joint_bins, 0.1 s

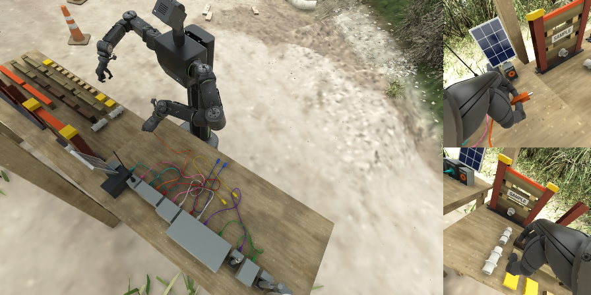R joints 104 104 -113 129 80 -45 26, 393 -350 170, -2 26 -96, 100 9 0, 15, tips 14 20 91, 14 59 92, 5 37 62, -9 34 55, -19 34 49. L joints 91 61 -106 137 40 -60 102, 443 129 163, 3 -34 -94, -100 -8 0, 3, tips 14 -28 90, 16 -49 92, 5 -37 53, -8 -35 48, -18 -34 43. Torso joints 749. Base. Camera 760 872 1182, -44 -30 -85, -67 74 9

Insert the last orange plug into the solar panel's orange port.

128 127 128 128 128 128 129 48 128 128 128 128 128 128 128 128 128 128 128 128 128 128 128 128 128 128 128 128 129 128 0 128 128 128 128 128 128 128 128 128 128 128 128 128 128 128 128 128 113 127
